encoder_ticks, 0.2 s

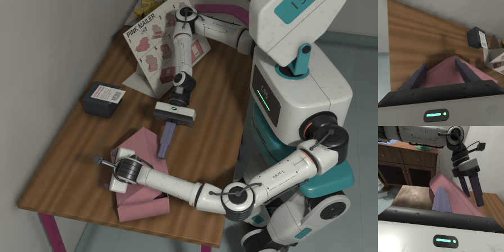R joints 94 49 -104 126 -144 24 55, 481 17 163, 49 76 -42, 84 -54 1, 0. L joints 79 18 -77 57 -74 59 9, 641 -25 90, 18 -68 -71, -41 -71 57, 91. Torso joints 252. Base. Camera 657 975 1247, -19 -69 -70, -96 27 0
3114,2606,870,3479,414,2320,2669,0,2949,2252,1177,2700,1203,2715,2154,91,252,0,0,2048

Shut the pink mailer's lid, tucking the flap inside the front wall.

3078,2591,870,3437,396,2295,2655,0,2949,2250,1179,2695,1205,2719,2148,91,252,0,0,2048
